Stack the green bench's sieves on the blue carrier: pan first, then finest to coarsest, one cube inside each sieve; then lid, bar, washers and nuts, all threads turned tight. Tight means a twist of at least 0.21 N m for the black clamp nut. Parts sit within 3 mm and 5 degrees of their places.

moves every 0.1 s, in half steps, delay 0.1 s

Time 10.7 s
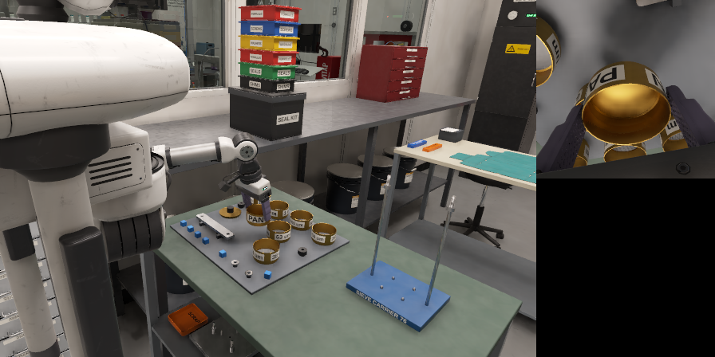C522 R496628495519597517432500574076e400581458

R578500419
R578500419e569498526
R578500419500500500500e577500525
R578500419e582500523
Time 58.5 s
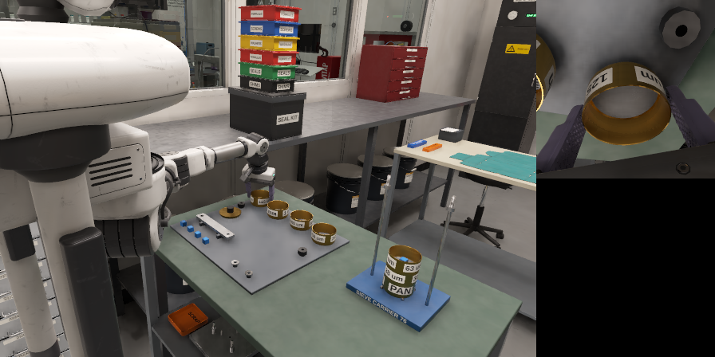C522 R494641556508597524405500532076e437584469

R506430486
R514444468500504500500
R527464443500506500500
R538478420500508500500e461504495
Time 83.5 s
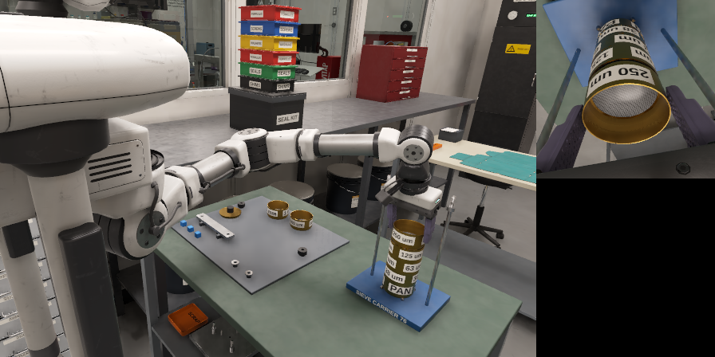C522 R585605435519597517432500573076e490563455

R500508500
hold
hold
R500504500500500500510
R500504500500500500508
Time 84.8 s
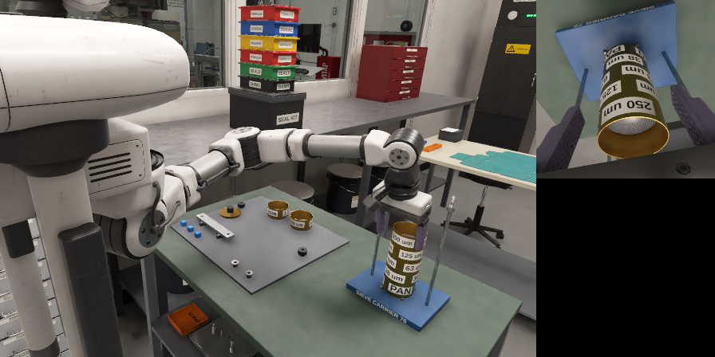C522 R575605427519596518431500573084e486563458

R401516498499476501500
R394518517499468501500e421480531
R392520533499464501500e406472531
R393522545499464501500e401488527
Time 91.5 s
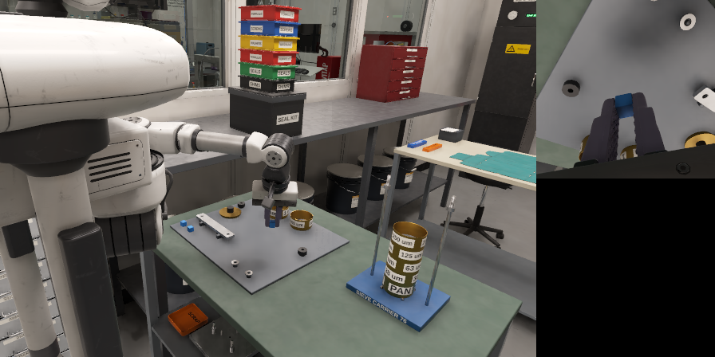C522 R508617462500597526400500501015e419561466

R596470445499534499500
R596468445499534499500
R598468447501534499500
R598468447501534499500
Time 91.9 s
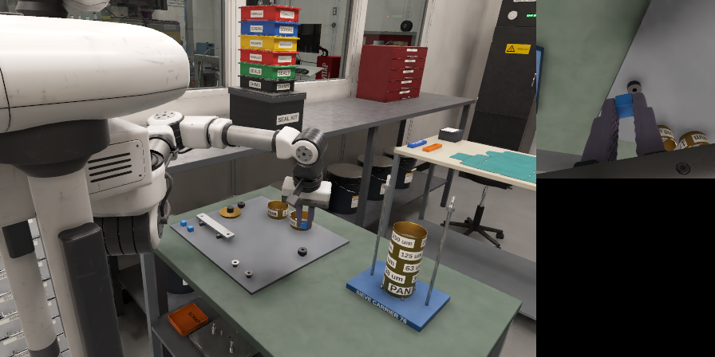C522 R528610451506597525403500525015e440557468

R598470444500536500500
R598468444499536499500
R598468444499534499500e593494478
R596468445500534497500e589496473
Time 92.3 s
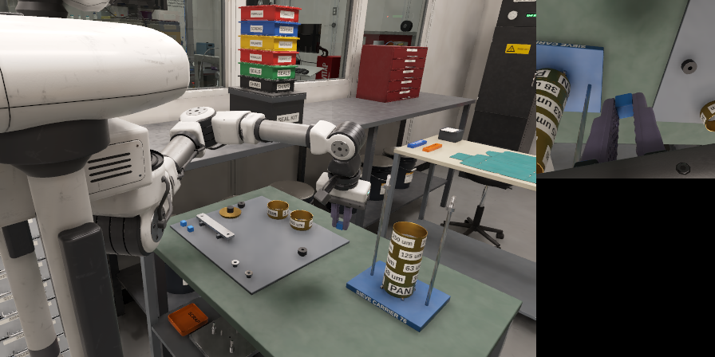C522 R548604440512597523412500548015e460554466

R597472450501532499500
R596474457501532499500
R588480475500526500500
R578490503499516499500
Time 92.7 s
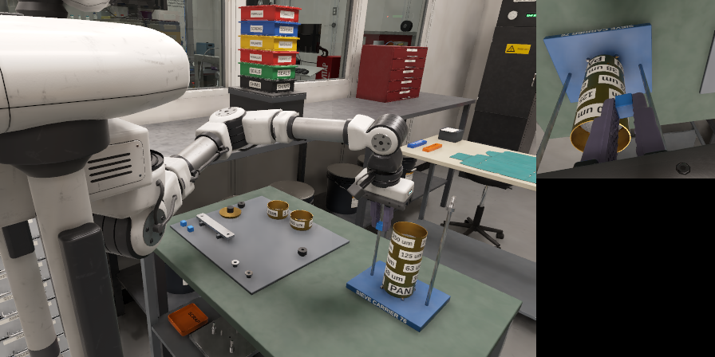C522 R569598429517597519426499567015e479552459

R564504526500508497500
R553514538
R538524533
R520538522
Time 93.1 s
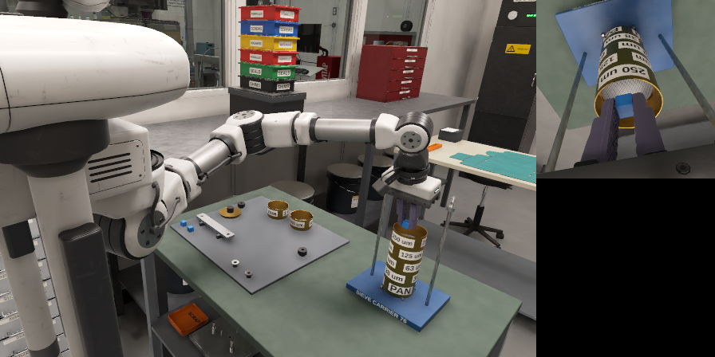C522 R583598433519597517432500573015e488553455

R508544509500500500500
R503538503
R500530500
R499524501
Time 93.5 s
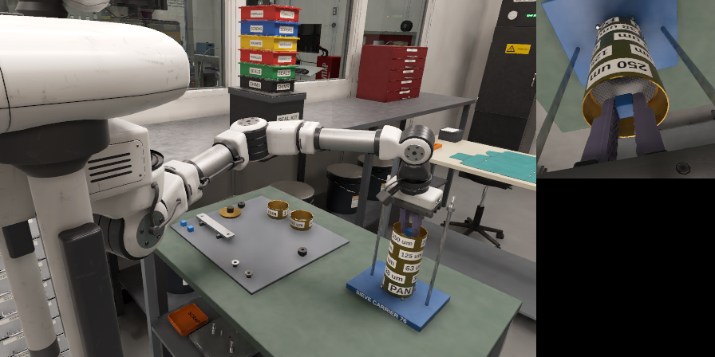C522 R585606436519597518432500573015e489557455

R499516501
hold
hold
R500502500500500500513
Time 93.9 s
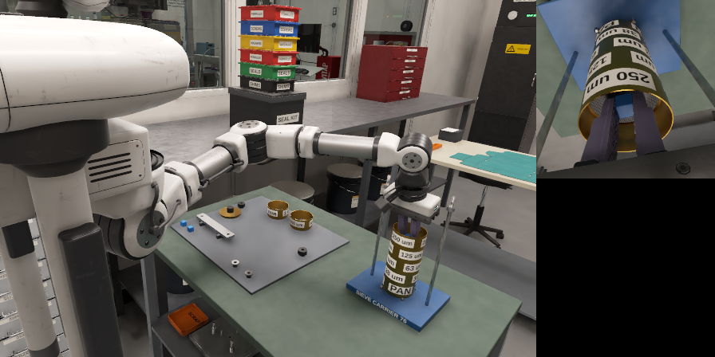C522 R585609436519597518432500573015e489559455

hold
hold
hold
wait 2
R500496500
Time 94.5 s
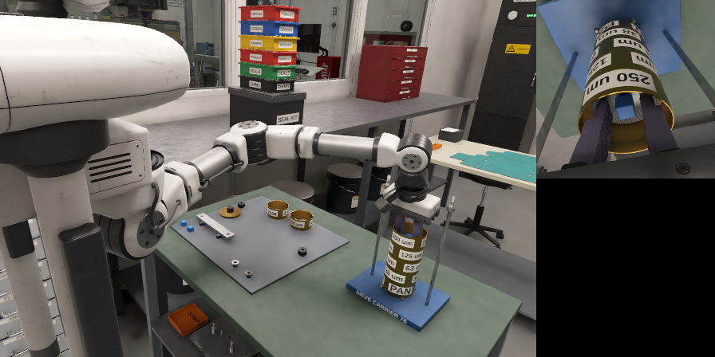C522 R585609436519597518432500573028e489559455

R500476500
R500456500
R496446496
R491452490
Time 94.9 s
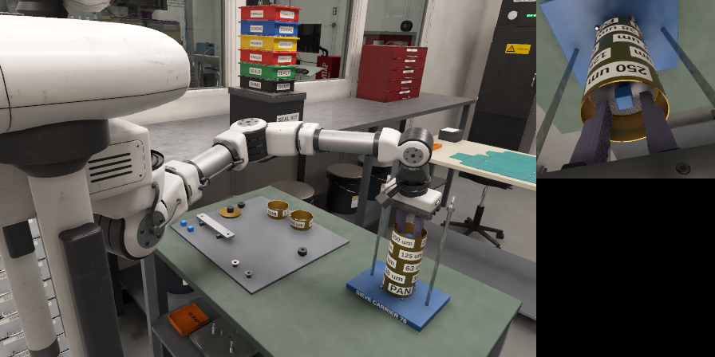C522 R585605436519597518432500573028e489557455

R474468477
R459486467e484494509
R445498466
R436506477
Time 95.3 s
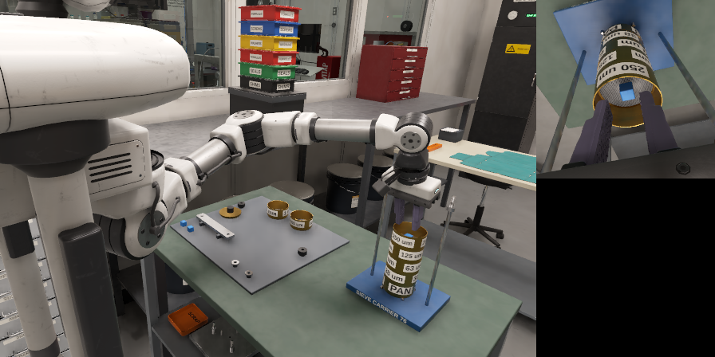C522 R580597431519597518432500573028e487553455

R429512505
R426518532
R430524560
R436526579
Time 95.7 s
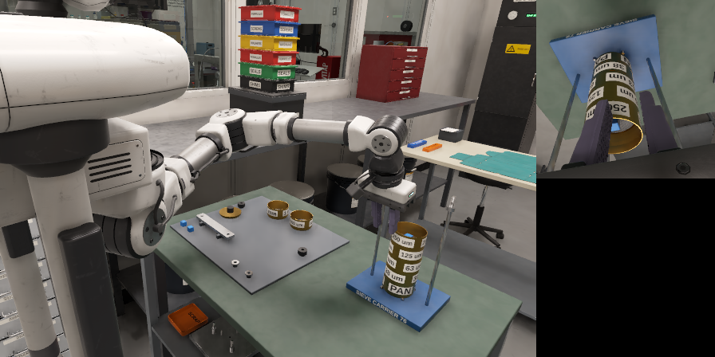C522 R566599431520596518432500573028e475554461

R446526592
R454524595e430526520
R457524598e434530516
R457524598
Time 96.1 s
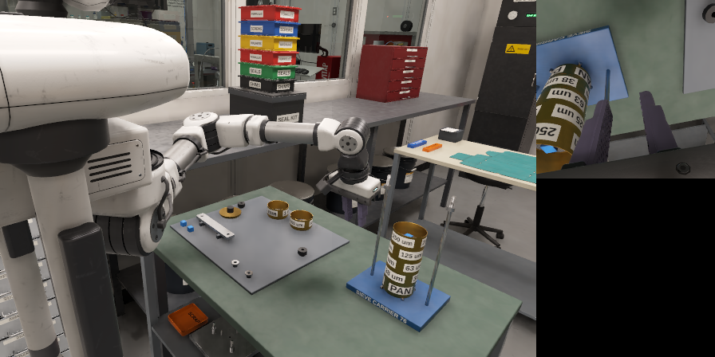C522 R555604449520596518432500573028e458558467

R457524598
R458524597
R460524598
R460522598
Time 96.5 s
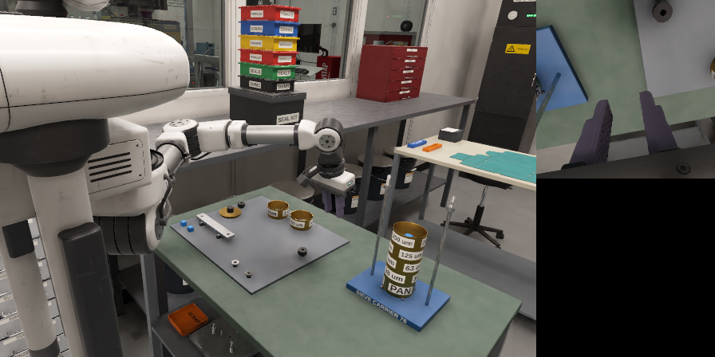C522 R545610469519597518432500573028e445563469

R457522598
R457524598
R458524597
R458522597
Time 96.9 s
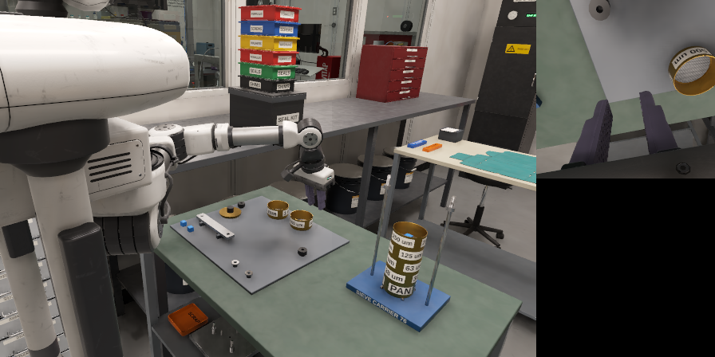C522 R536615490519597517432500573028e435566469

R461524594
R464528589
R477530564e499524501
R489528539
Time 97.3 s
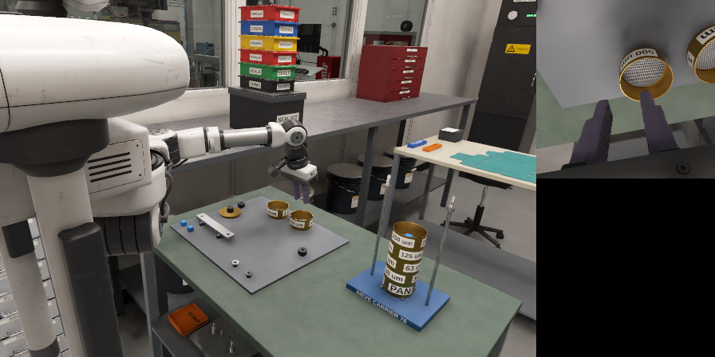C522 R527620509519597517432500573028e431570469

R498518518
hold
hold
hold
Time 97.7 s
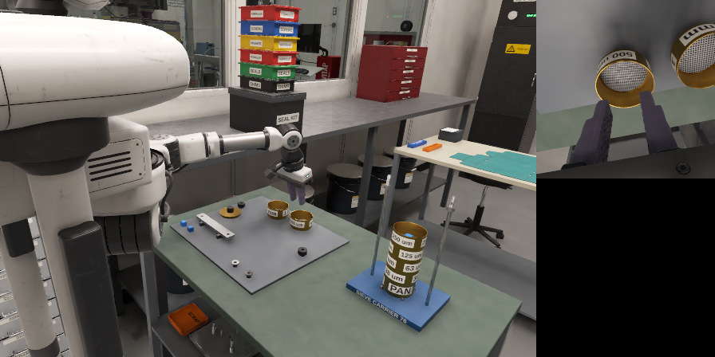C522 R526624514519597518432500573028e432573469

hold
R503510500500500500540
R506520503500500500540
R507526505500500500540
R506526503500500500540
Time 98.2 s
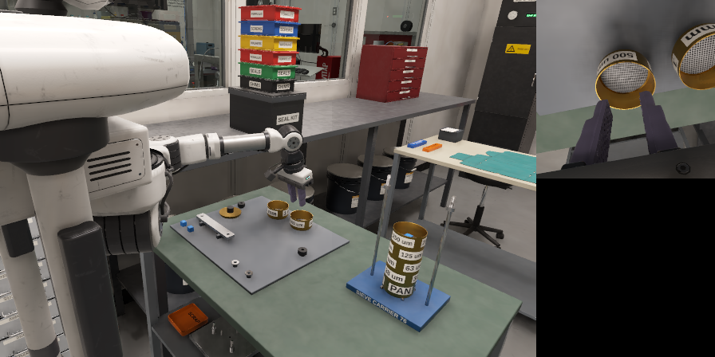C522 R526626515519597518432500573028e432574469

R506526503500500500540
R504526504500500500528
R505524506
R504524504e506518500
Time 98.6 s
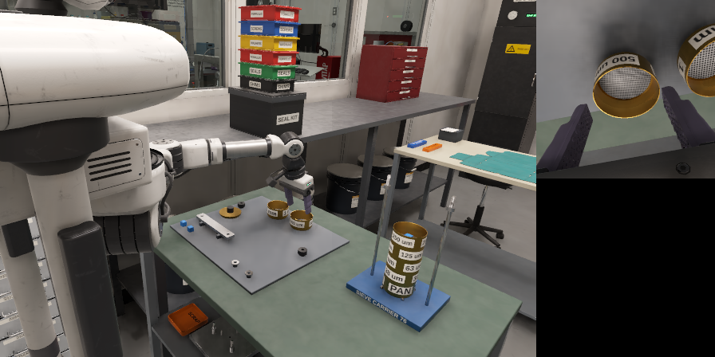C522 R528631515519597518432500573075e434576469

R506524503e508522500
R506526503e508518500
R507524505
R504526504
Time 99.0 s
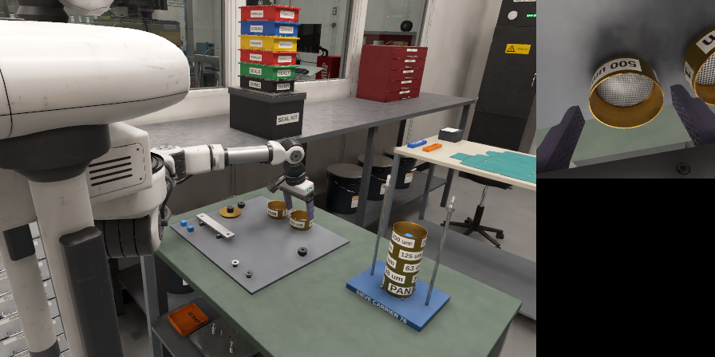C522 R529636516519597517432500573084e435580469

R504524504
R504522504
R503514503
hold
